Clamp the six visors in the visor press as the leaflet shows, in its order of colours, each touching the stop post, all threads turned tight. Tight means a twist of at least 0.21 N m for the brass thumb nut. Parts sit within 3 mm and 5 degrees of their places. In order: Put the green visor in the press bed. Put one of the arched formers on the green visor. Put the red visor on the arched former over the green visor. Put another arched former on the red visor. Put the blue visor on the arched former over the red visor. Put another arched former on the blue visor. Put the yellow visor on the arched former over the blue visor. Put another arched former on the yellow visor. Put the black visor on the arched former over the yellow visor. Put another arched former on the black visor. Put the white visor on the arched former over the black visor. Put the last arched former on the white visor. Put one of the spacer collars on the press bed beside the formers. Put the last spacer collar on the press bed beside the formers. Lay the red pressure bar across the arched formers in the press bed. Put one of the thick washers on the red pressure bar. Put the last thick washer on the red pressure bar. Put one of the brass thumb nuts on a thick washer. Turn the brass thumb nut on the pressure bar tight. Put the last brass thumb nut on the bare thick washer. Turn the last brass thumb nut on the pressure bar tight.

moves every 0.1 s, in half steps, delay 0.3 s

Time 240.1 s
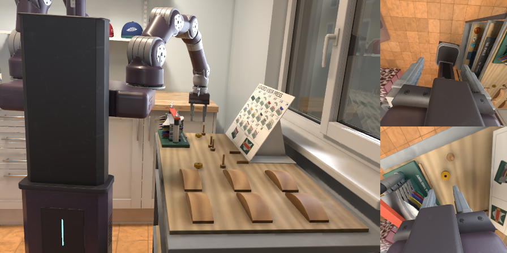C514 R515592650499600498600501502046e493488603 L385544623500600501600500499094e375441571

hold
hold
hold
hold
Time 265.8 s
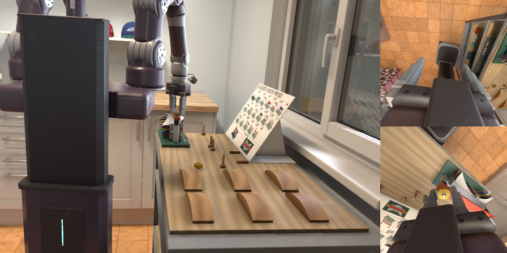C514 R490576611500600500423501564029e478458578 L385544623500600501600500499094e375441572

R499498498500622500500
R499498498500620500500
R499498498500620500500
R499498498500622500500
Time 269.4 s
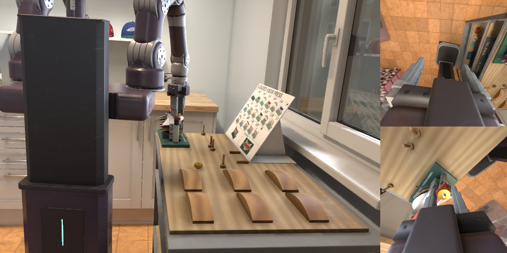C514 R490577611500600501458501409039e478458578 L385544623500600501600500499094e375442571

R499500498500380500500
R499498498500380500500
R498498497500378500500
R498498497500378500500
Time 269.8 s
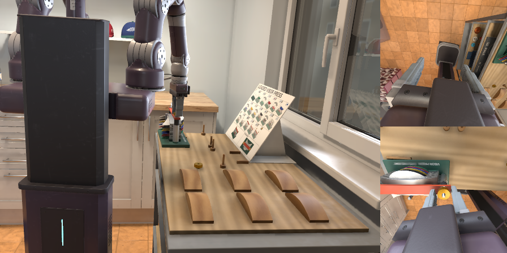C514 R490576611500600501545501411039e478458578 L385544623500600501600500499094e375441571

R501498497500380500500
R501498497500380500500
R499498498500378500500
R499498498500378500500
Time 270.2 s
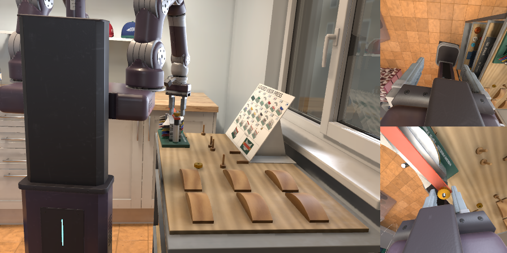C514 R490576611499600500598501480039e479458579 L385544623500600501600500499094e375441571

R499498498502380499500
R499498498502380499500
R499498498500380500500
R501498497500380500500
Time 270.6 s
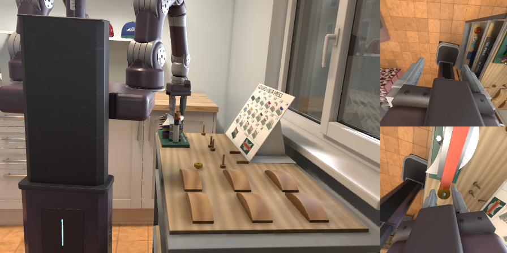C514 R490576611499600499577501564039e479458579 L385544623500600501600500499094e375441571

R501498497502378499500
R499498498502378499500
R499498498500380500500e497504495 Le500498500
R499498498500388500500
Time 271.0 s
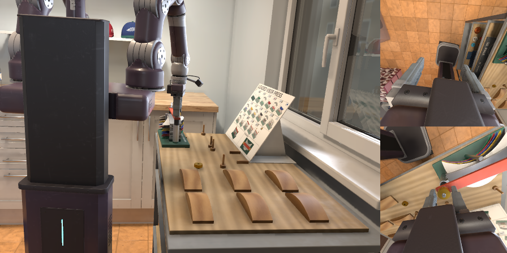C514 R490576611500600499498501600039e478458579 L385544623500600501600500499094e375441571

R499498498500430500500
R499498498500474500500
hold
hold
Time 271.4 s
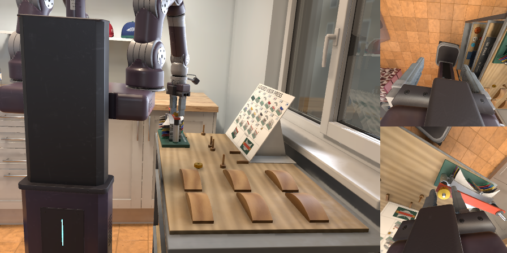C514 R490576611500600499422501563039e478458578 L385544623500600501600500499094e375441571

R501500497500550500461
R501500497500598500500
R499498498500618500500
R499498498500620500500
